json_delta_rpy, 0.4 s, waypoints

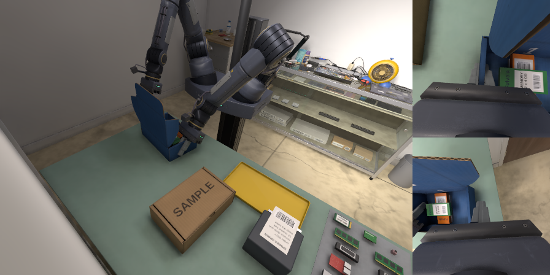R 477 -158 933, 42 6 -90, -16 -98 -14, 0. L 532 103 848, 60 -11 -79, -18 -98 0, 9. Base. Camera 959 497 1405, -66 -42 -63, -60 80 10

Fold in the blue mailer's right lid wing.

{"right": {"position": {"x": 22.8, "y": -41.9, "z": 13.7}, "rotation": {"roll": 11.7, "pitch": 12.4, "yaw": 4.0}}, "left": {"position": {"x": 1.6, "y": 0.6, "z": -5.7}, "rotation": {"roll": 0.2, "pitch": 0.0, "yaw": 0.4}, "grip": 0.06}, "base": {"forward": -0.1, "left": 0.0, "turn_left": 0.0}}
